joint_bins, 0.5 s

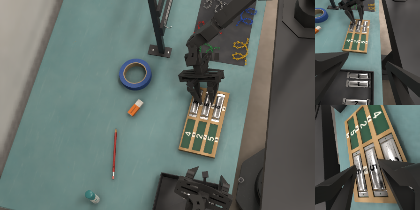R joints 34 33 91 51 60 110, 386 -84 863, -28 62 -73, 90 -9 -43, 39. L joints 24 -3 115 49 61 78, 344 194 1007, -5 -70 -71, -97 20 -13, 66. Camera 307 484 2296, 15 -34 -93, -98 -16 -10

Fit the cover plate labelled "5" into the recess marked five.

128 132 128 130 128 126 151 128 128 128 128 128 128 255
